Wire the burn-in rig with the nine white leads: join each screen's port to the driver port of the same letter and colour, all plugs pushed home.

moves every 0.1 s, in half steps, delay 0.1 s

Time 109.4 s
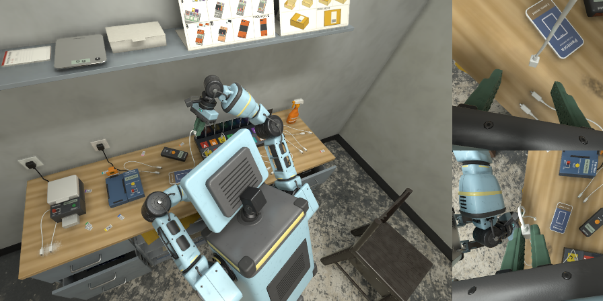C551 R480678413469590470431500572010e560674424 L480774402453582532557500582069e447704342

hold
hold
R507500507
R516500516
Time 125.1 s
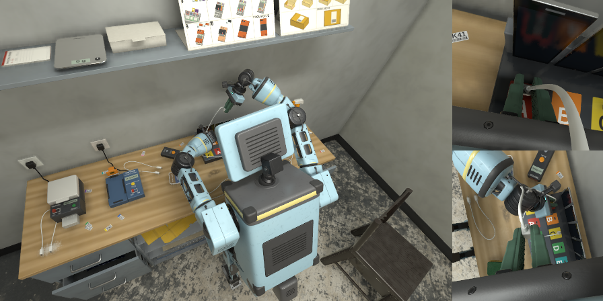C551 R513708484458590486461496592010e597688455 L481793504475579557592500540012e463726406

hold
hold
L498542498
hold
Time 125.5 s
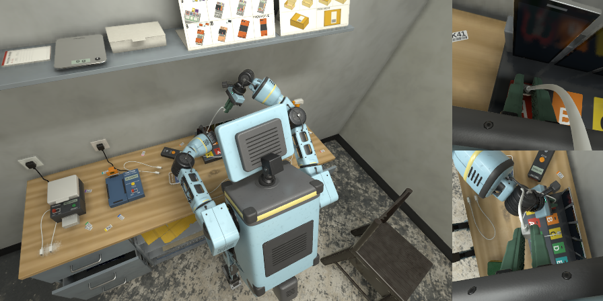C551 R513708484458590486461496592010e597688455 L481793504475578557592500540012e463727407

L498544500
L500546500
hold
R497504506500500500500
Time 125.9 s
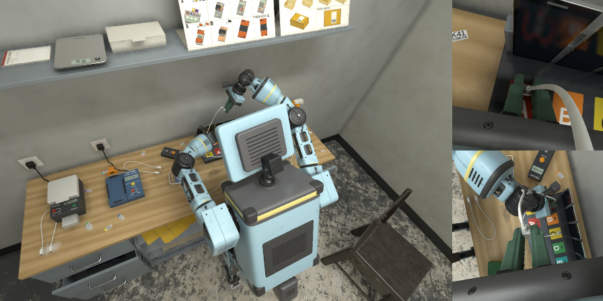C551 R513708484458590486461496592010e597688455 L481794504475578557592500540012e463727407

hold
hold
R497502508 L500550500
L500552500
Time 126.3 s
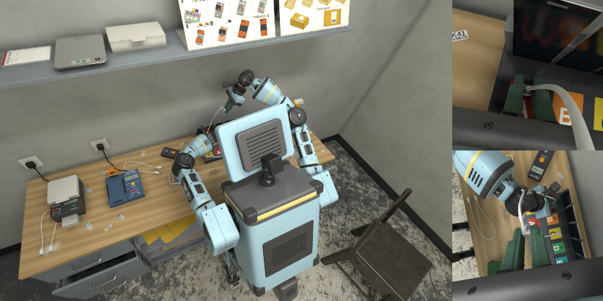C551 R513708484458590487461495592010e597688456 L481794504475578557592500540012e463727407

hold
hold
L500526500
L502504498
L502498498
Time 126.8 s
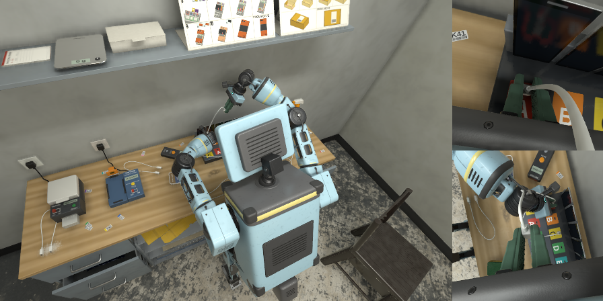C551 R513708484458590486461495592010e597688455 L481794504475578557592500540012e463727407

hold
hold
hold
L500500500500500500500
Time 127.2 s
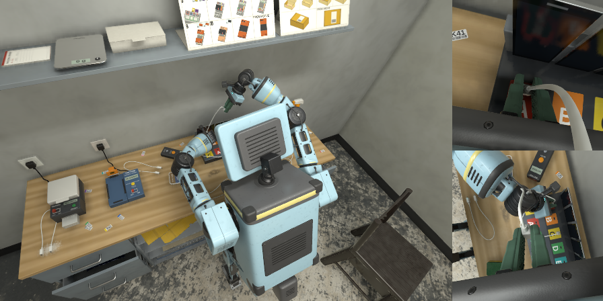C551 R513708485458590486461496592010e597688455 L481794504475579556592501540012e463727407

hold
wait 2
L500500500500500500510
L500500500500500500507
hold
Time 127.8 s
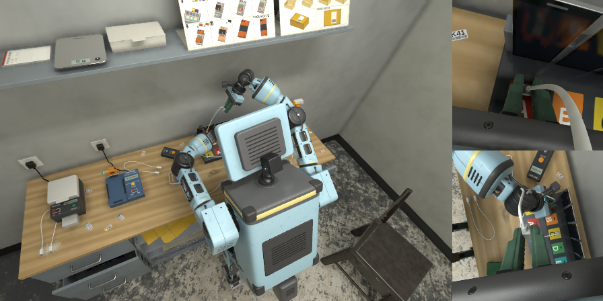C551 R513708485458590486461496592010e597688455 L481794504475579556592501540019e463727407

hold
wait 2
L501496496500500500504
L505488489498500498507
L506472483
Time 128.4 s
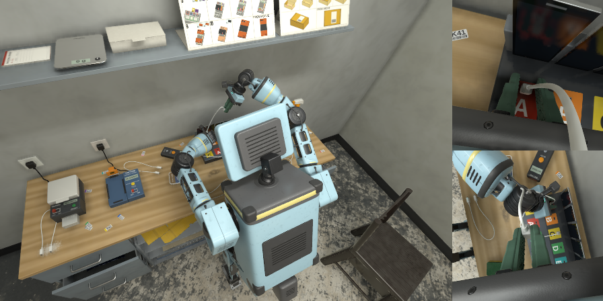C551 R513708485458590486461496592010e597688455 L481793503475580555592500540026e463727406

L509456475
L511440462
L510430450e468444472
R500502498 L503430439
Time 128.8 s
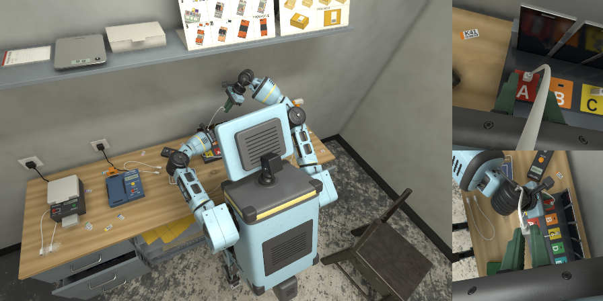C551 R513708485458590486461496592010e597688455 L483782496476580555592500540026e458720403

R498504496 L491436431
R493510493 L478444422
R486522488498500502500 L469454413498500500504
R479536480499500504500 L465456410496500499500e447466428
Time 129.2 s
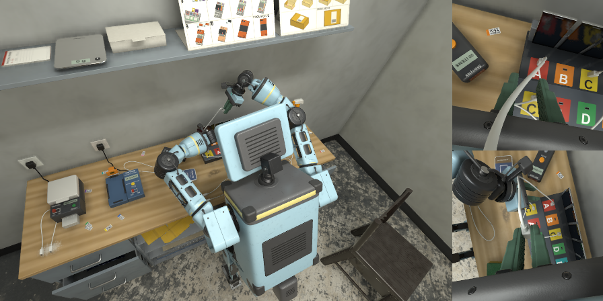C551 R512710484458590486461496592010e597689456 L480769480476580555592500540026e448710393

R474544473497500504500 L463456410494500497508e450466422
R470552469497500506500 L461458412489500495500
R466560468497500506500 L459462410487498494504
R464558466497500506500 L457458413485498494500
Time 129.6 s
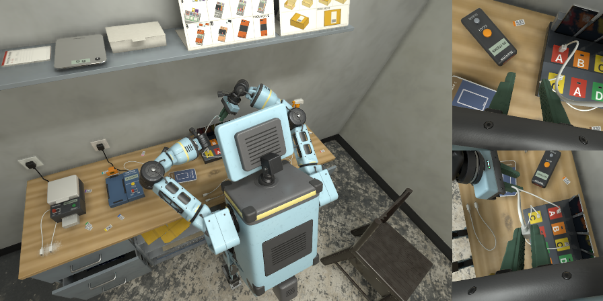C551 R505720478454587484461496592010e600693459 L472759461478583551592500540038e436703376

R464560466497500504500 L457458411483500494504
R466558466497500504500 L457456413485500494500e473488417
R468560466497500506500 L457458413485500492505
R476566467495500507500 L459460412483500492500
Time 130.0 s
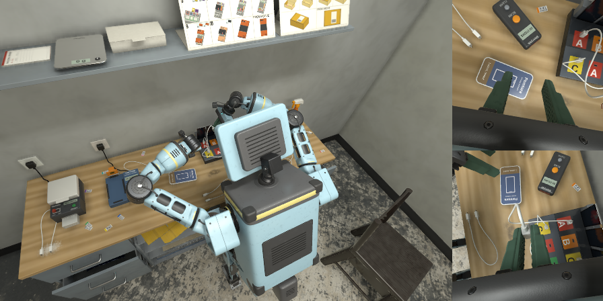C551 R497733470450585482461497592010e599698461 L462749442482589542592500540047e428701358

R484570470495498507500 L459460412483500494504e481520428
R495578472497498508500 L457456413483500494500e483524430
R507586475497500508500 L457458413485498492503e486532437
R520590479495500507500 L462462424487498494500
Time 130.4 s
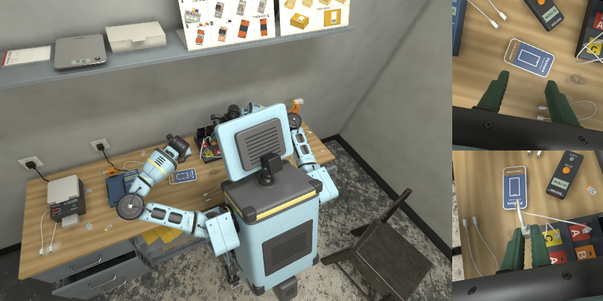C551 R495750464446581479461497592010e601706464 L453740423486594532592500540054e424704341

R526594485495500507500 L468470435487500496500
R526586501495500509500 L478478456490500497500
R523578519495500509500 L486486471494500497500
R520566546493498509500 L492494487
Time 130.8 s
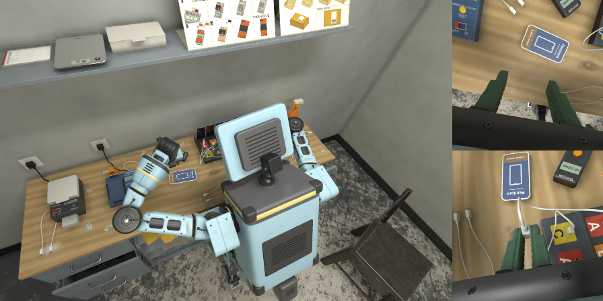C551 R500769462441577476461498592010e608717467 L447734410489596525591500540054e423708331

R516556566493498509500
R512546577495500509500
R510542577497500508500
R508538565497500506500
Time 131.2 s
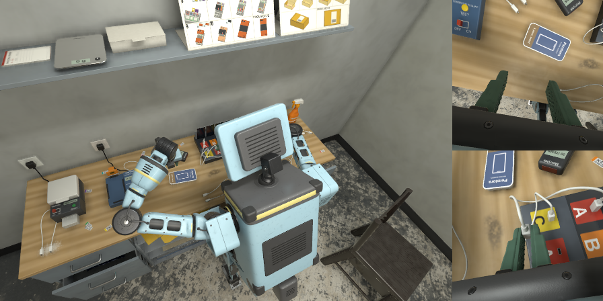C551 R503781477436572473460500592010e612731468 L446734409490597524592500540054e423708330

R506538550499500504500
R502532532
R500526518500502502500
R501518510
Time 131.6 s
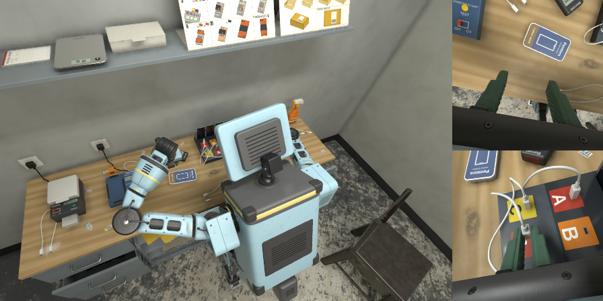C551 R504788486434570472460499592010e610739468 L446734409490597524591500540054e423708330

R501510506
R500506502
hold
hold
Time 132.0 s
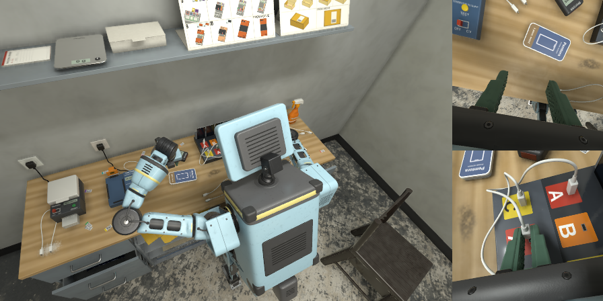C551 R505791487434569472461499592010e609741467 L446734409490597524591500540054e423708330

hold
R504504501500498498500
R508510503500496496500
R506512501
R502512500
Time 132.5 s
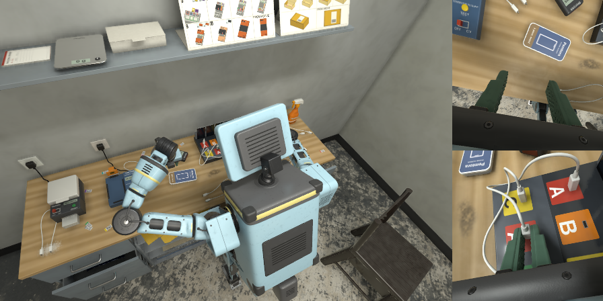C551 R506792488435570471459500591010e609741467 L446734409490597524591500540054e423708330

R496510499
R492506497
R491508495
R491512495
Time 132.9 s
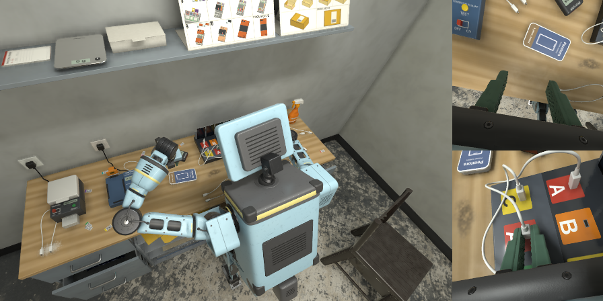C551 R505793487435571471459500591010e608742467 L446734409490597524591500540054e423708330

R500518498
R506524501
R506536501
R504548501
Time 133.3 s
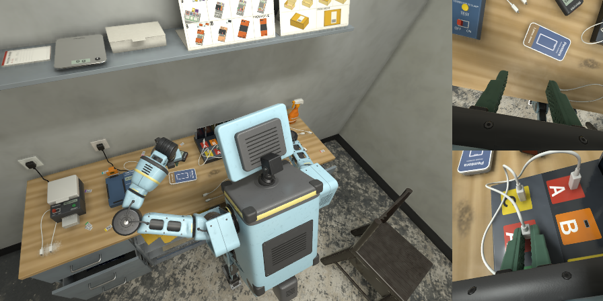C551 R505793487434569471459500591010e608743467 L446734409490597524591500540054e423708330

R502550502
hold
hold
hold
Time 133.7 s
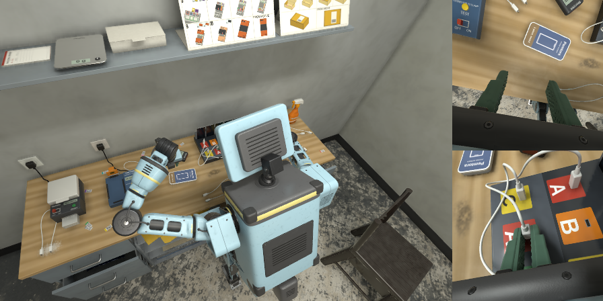C551 R505794487433568470459500591010e608744466 L446734409490596524591500540054e423708330

R502520500
R500502500
R500498500
hold
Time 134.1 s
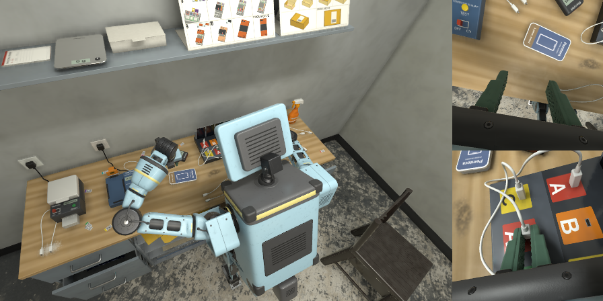C551 R505795487435570470459500591010e608743467 L446734409490597524591500540054e423709330

hold
hold
R502496500500500498510
hold
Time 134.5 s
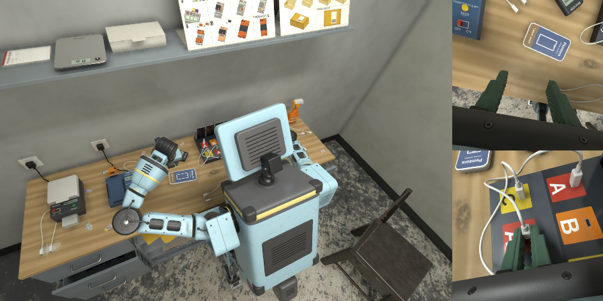C551 R505795487435570471459500591010e608743467 L446734409490597524591500540054e423708330

hold
R500500500500500500500
hold
R500502500
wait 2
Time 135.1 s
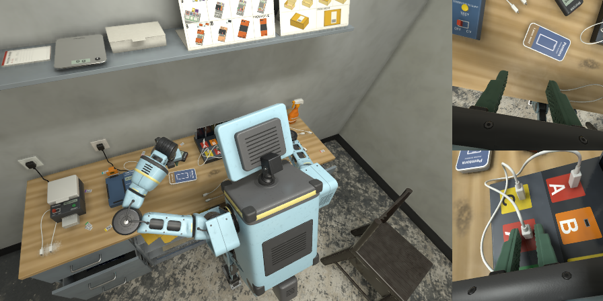C551 R505794487435571471459500591020e608742467 L446734409490597524591500540054e423708330

hold
R502494502500500500503
R506482503500500500505
R513458506
R517438508
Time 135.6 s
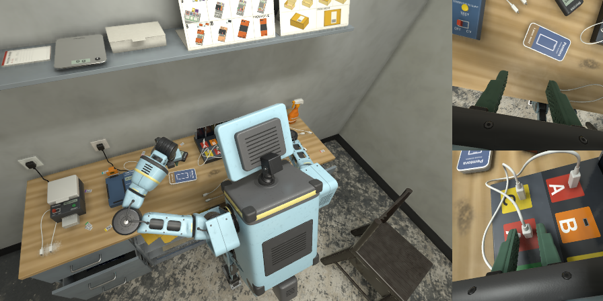C551 R506792488436571471459500591025e609741467 L446734409490597524591500540054e423708330

R517422504504496501500
R514416498511490505500
R513428488521480509500
R507450477530472514503
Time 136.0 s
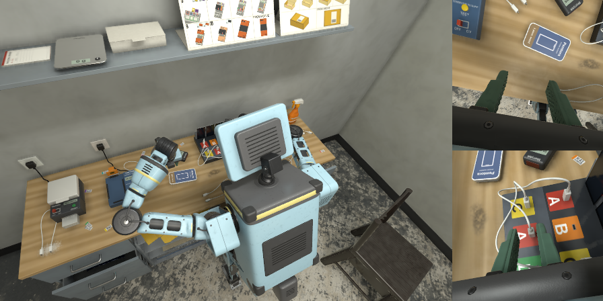C551 R509776488435571472456496590025e614733468 L446734409490597524591500540054e423708330

R504470467538464517500
R501484462545458521500
R501492460549456520500
R503492459549454520500
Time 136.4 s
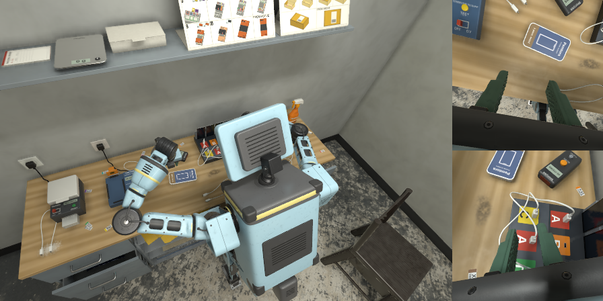C551 R511768482434570475437466570028e620730469 L446734409490597524591500540054e423708330

R503490459549456520500e522496499
R503492461549456518500
R502492464544462517500
R500494470538468513500
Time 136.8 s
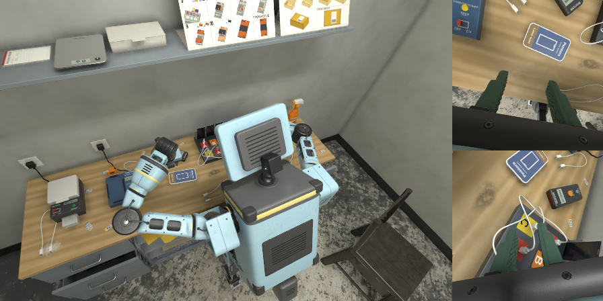C551 R511767473432570478427437527028e625730468 L446734409490597524591500540054e423708330

R501496478527476509500
R500496486517484506500
hold
hold
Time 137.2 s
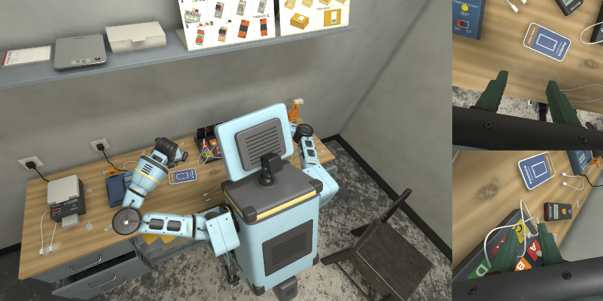C551 R511765468430569481430429498028e627730468 L446734409490597524591500540054e423708330

R500502500500500500500
hold
R500500500 B500500501
B495500509
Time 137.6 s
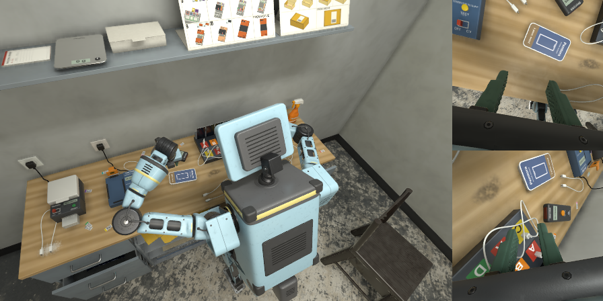C551 R511766467430569481430428497028e627730468 L446734409490597524591500540054e423708330

B487499524
R501498496 B478497542
B471496555
B467495562
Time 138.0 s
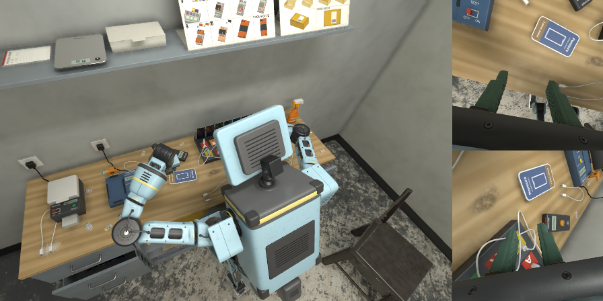C551 R505766459432569476431428493028e620730468 L444734397488597523588500547054e426708316

B465495565
B467495563
B472496554
B479497541
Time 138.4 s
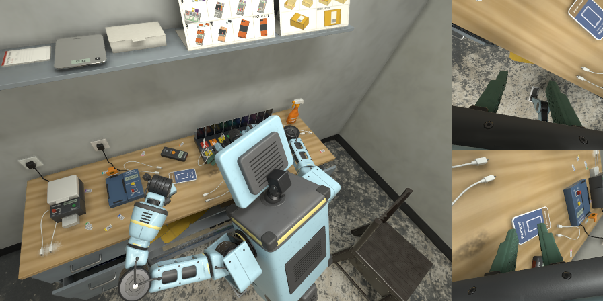C551 R493765432438569463433428479028e604730463 L445734359484597521578500563054e443708277

B487499526
hold
hold
hold
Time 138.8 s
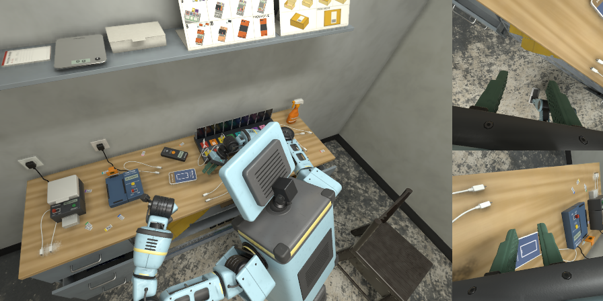C551 R489765419441569458435428474028e597730460 L448734342482596519572500569054e453708260

hold
hold
hold
hold
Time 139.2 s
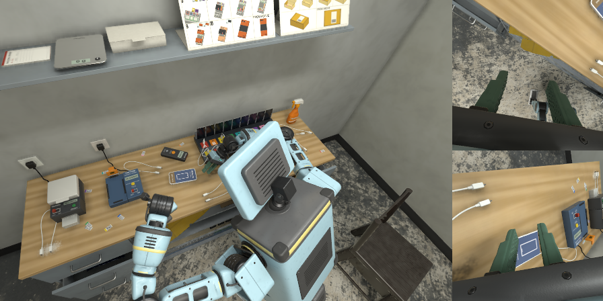C551 R489765420441569458435428474028e597730460 L447734343482597519572500569054e452708261

R502504498504496503503
R503506494511490509506
R506512487518480514500
R508516481527474519504
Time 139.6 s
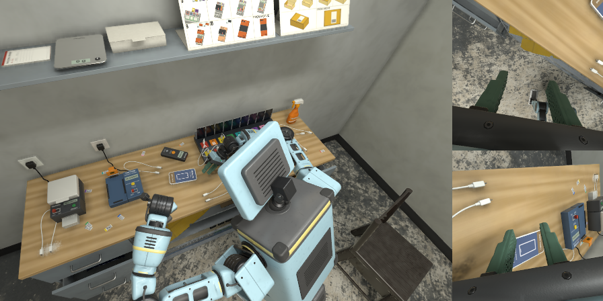C551 R489766420440569459438428469034e598731460 L447734343482597519572500569054e452708261

R509522477533468526500
R513524472540460529505
R512526470544458531500
R512524470544460531504
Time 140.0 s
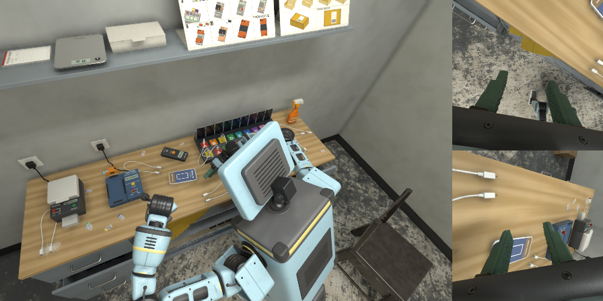C551 R491771415438568460463430439043e599733461 L447734343482597519572500569054e452708261

R512526470544460529500e506504501
R513526472544460529505e502502500
R513526472544460529500e502504500
R515528472546460527503
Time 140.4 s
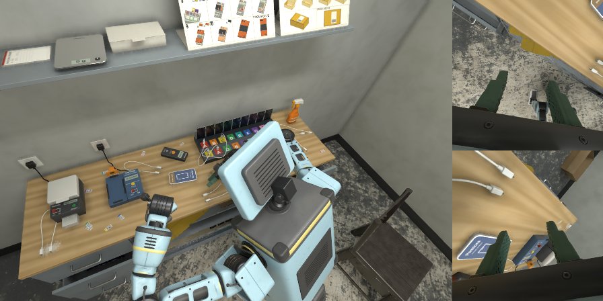C551 R494776408434566464500452412052e600735461 L447734343482597519572500569054e452708261

R513526474543462525500
R511530474539466523500
R507538479531474518500
R506546485524482513500
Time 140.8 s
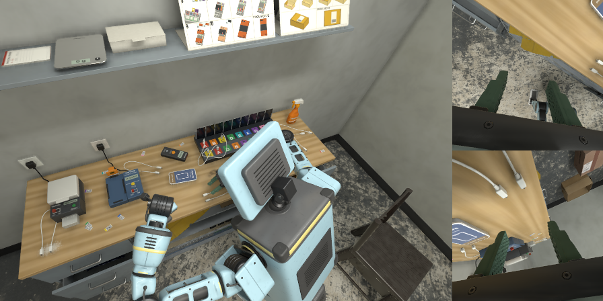C551 R497782402432565466533486407055e600737461 L447734343482597519572500569054e452708261

R503544494513490506500
R501540496504494503503e498518496
R500532498502498502500
R500522500
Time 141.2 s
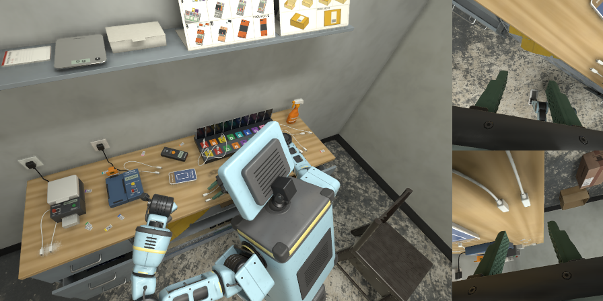C551 R498792400431564467543500410055e600742460 L447734343482597519572500569054e452708261

R500510502
hold
hold
hold
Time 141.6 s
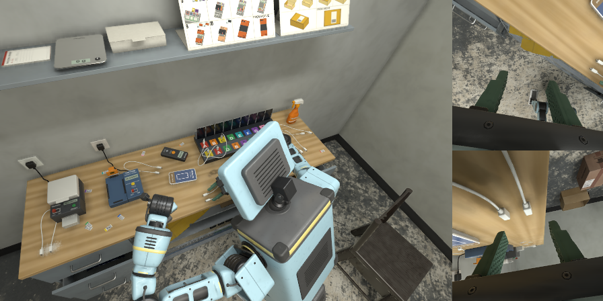C551 R498794400430564467543500410058e600744459 L447734343482597519572500569054e452708261

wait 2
R498504496500500500492
R493508493500498500473
R487514490
R482520488500498498483
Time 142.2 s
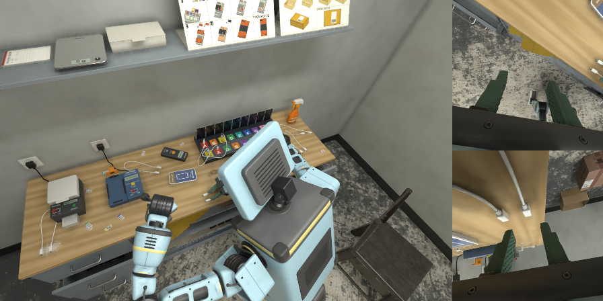C551 R497796399431564467543500410031e599745459 L447734343482597519572500569054e452708261

R484520488
R489516489
R493514493
R496514499
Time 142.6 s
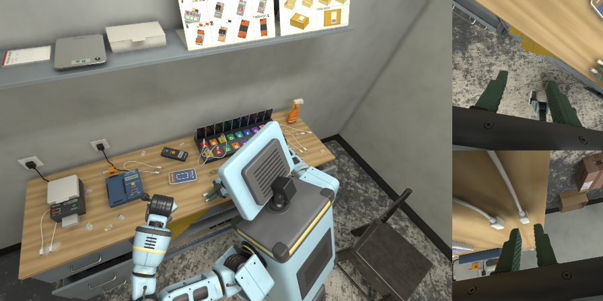C551 R494800396432565466544500410019e595748457 L447734343482597519572500569054e452708261

R498518500
R500520500
R502520500e498504498
R500516500e498502500
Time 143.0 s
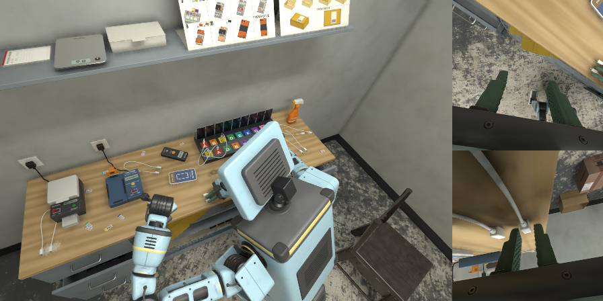C551 R493804396432565466544500410019e594750456 L447734343482597519572500569054e452708261

R498508500e498504498
R500506500
hold
hold
R500506500500500498481
